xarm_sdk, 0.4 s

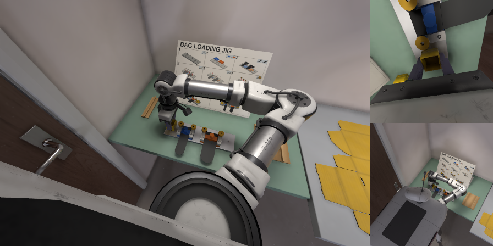R 579 182 862, -1 1 -100, -100 3 1, 39. Base. Camera 241 20 1370, 57 16 -81, 27 -96 0
arm.set_servo_cartesian([579.1, 182.2, 861.8, 179.5, 0.3, -92.0])
arm.set_gripper_position(302)
base.move(0.0, 0.0, 0.0)

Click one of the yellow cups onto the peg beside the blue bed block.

arm.set_servo_cartesian([579.0, 182.2, 865.3, 179.7, 0.3, -92.0])
arm.set_gripper_position(225)
